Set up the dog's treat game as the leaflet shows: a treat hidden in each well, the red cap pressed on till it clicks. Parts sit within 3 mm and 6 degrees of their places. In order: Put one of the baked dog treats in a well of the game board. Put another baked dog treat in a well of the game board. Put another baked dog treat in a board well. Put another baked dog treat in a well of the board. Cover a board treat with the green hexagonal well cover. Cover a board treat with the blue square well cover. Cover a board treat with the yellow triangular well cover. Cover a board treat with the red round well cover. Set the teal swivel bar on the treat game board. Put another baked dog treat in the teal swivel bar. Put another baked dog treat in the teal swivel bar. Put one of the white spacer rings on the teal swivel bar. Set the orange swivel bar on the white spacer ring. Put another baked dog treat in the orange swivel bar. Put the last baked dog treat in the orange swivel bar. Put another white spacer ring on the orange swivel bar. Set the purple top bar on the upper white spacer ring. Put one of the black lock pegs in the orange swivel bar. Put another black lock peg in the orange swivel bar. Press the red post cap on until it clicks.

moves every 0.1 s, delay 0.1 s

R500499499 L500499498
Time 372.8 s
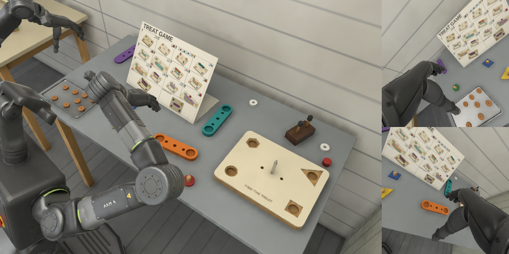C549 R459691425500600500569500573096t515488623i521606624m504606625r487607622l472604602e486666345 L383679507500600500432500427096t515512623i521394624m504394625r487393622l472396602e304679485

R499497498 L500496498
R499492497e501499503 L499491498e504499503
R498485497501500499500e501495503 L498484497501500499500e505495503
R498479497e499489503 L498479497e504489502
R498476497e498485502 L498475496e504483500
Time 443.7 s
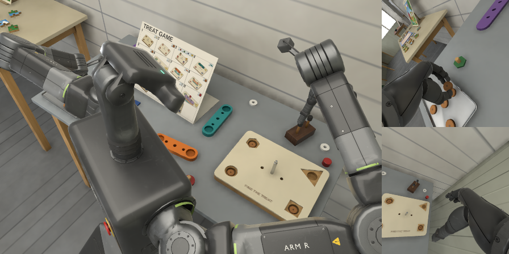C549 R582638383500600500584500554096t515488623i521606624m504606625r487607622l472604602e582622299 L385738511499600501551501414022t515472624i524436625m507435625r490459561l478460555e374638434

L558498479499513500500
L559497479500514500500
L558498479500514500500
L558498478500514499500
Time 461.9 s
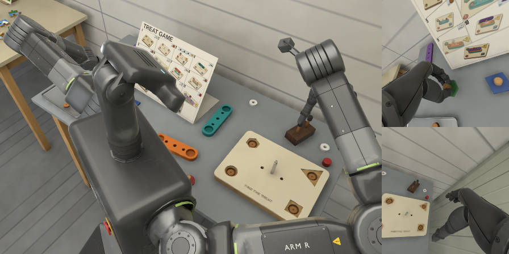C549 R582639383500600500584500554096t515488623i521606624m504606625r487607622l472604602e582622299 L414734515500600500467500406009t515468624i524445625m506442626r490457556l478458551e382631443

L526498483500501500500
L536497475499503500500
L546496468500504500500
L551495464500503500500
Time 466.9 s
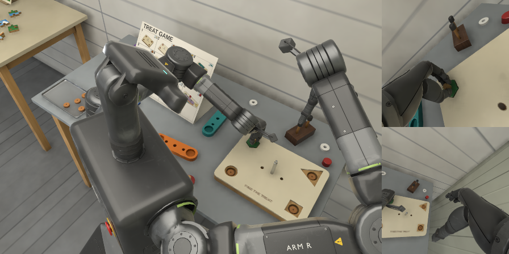C549 R583639383500600500584500554096t515488623i521606624m504606625r487607622l472604602e582622299 L566740439500600503441502419009t515468624i524446625m506442625r490457556l478458551e489667461

hold
Lt500496499i500501500m500504498
Lt500499500i500499500m500500501
Lt500501500m500499500
Lt500501500i500498500m500498500
Lt500502500i500497500m500498499
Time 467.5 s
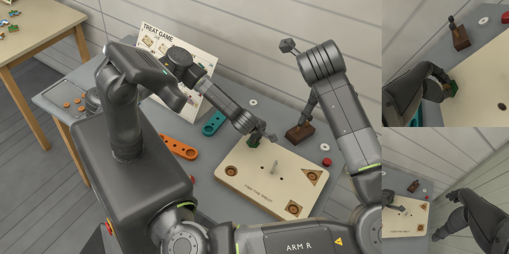C549 R583639383500600500584500554096t515488623i521606624m504606625r487607622l472604602e582622299 L566740439500600503441502419012t515469625i524445625m506441626r490457556l478458551e489667461

Lt500503500i500497500m500497500
Lt500506500i500490500m500492500r500501502l501502502
Lt500504500m500493500r500502506l500501503
Lt500501500r500501505l501502506
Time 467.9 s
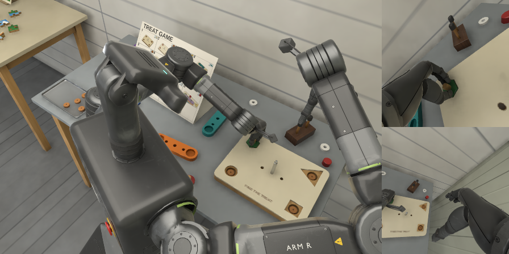C549 R583639383500600500584500554096t515488623i521606624m504606625r487607622l472604602e582622299 L566740439500600503441502419022t515474625i524438625m506435626r490458557l478459552e489667461

Li500497501r500501503l500500504
Lr500500502l500501502
Lr500500502l500500502
Lr500500502
Lr500500502
Lr500500502l500500501
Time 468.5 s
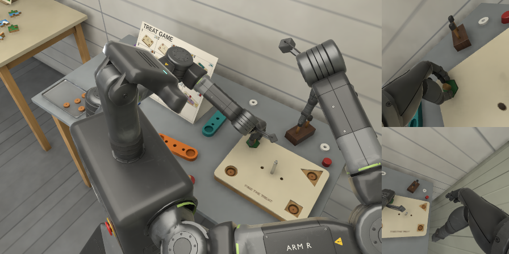C549 R583639383500600500584500554096t515488623i521606624m504606625r487607622l472604602e582622299 L566740439500600503441502419026t515474625i524433626m506432625r490459564l478460558e489667461

L499497500t500502500i500498500m500498500
L499487500t500503500i500497500r500501501
L496476501r500501501l501501501
L483471507t500501500
L466475515500499500500e470484520
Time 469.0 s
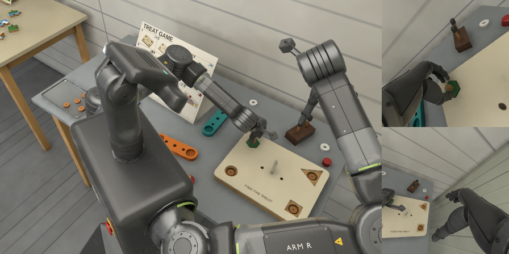C549 R583639383500600500584500554096t515488623i521606624m504606625r487607622l472604602e582622299 L566736440500600503441502420031t515476625i524431626m506431625r490460565l478460559e488665462

L454483522500498500500e458486524
L448492524499497500500e453490522
L447498524499497500500
L447500524
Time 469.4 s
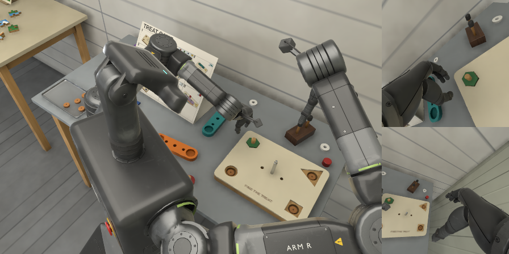C549 R583639383500600500584500554096t515488623i521606624m504606625r487607622l472604602e582622299 L550729447500600502443502418031t515476625i524430626m506431625r490460566l479461560e473660471

L447500523500498501500
L447500524500497500500
L448500523500497500500e440493505
L447500524e437492500
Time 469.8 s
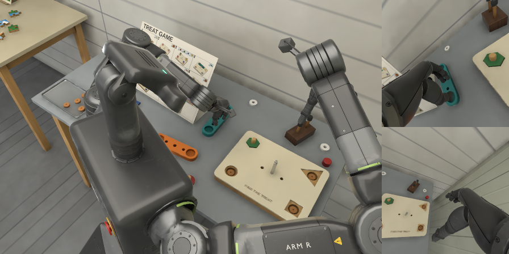C549 R583639383500600500584500554096t515488623i521606624m504606625r487607622l472604602e582622299 L528729456500600502445502416031t515476625i524430626m506430625r490460566l479461560e450659476

L448500523500498501500e438493495
L447500523499498501500e435493489
L447500523499497500500
L447500524500497500500
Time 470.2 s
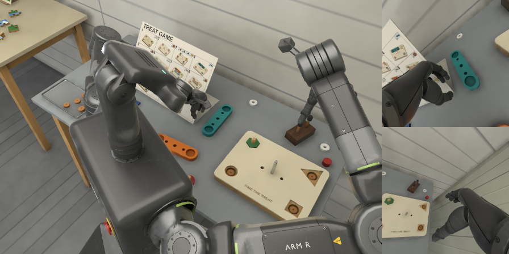C549 R583639383500600500584500554096t515488623i521606624m504606625r487607622l472604602e582622299 L507729466500600501448501415031t515476625i524430626m506431625r490460566l479461560e425656474

L448500524500498500500
L447500524500498500500
L448500523500498500500
L448500523500497500500
